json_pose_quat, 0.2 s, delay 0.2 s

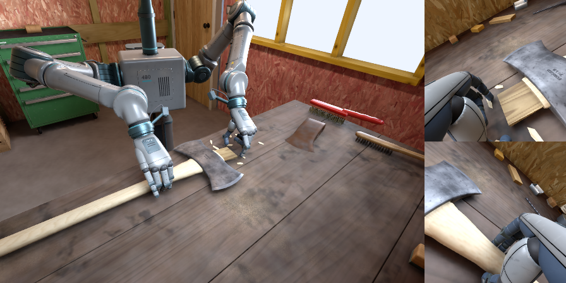R 615 -82 985, 0 0 -100, 96 28 0, 35, tips 10 18 122, 21 69 123, 4 67 123, -13 67 119, -28 100 99. L 543 168 982, 5 -25 -97, -97 -24 1, 37, tips 15 -9 115, 15 -86 115, 7 -36 86, -8 -30 76, -18 -31 68. Camera 1084 -145 1437, -76 33 -57, 37 93 4
{"right": {"position": [0.615, -0.082, 0.985], "rotation": [0.001, -0.600, -0.800, -0.001], "gripper": 0.035, "thumb": [0.010, 0.018, 0.122], "index": [0.021, 0.069, 0.123], "middle": [0.004, 0.067, 0.123], "ring": [-0.013, 0.067, 0.119], "little": [-0.028, 0.100, 0.099]}, "left": {"position": [0.543, 0.168, 0.982], "rotation": [0.085, 0.782, -0.609, 0.099], "gripper": 0.037, "thumb": [0.015, -0.009, 0.115], "index": [0.015, -0.086, 0.115], "middle": [0.007, -0.036, 0.086], "ring": [-0.008, -0.030, 0.076], "little": [-0.018, -0.031, 0.068]}}

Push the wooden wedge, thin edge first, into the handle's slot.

{"right": {"position": [0.615, -0.082, 0.986], "rotation": [0.001, -0.596, -0.803, 0.000], "gripper": 0.020, "thumb": [0.011, 0.059, 0.105], "index": [0.020, 0.044, 0.115], "middle": [0.005, 0.057, 0.120], "ring": [-0.011, 0.061, 0.118]}, "left": {"position": [0.542, 0.168, 0.980], "rotation": [0.085, 0.785, -0.606, 0.099], "gripper": 0.023, "thumb": [0.017, -0.021, 0.105], "index": [0.017, -0.074, 0.105], "middle": [0.007, -0.037, 0.086], "ring": [-0.008, -0.031, 0.077], "little": [-0.018, -0.033, 0.071]}}
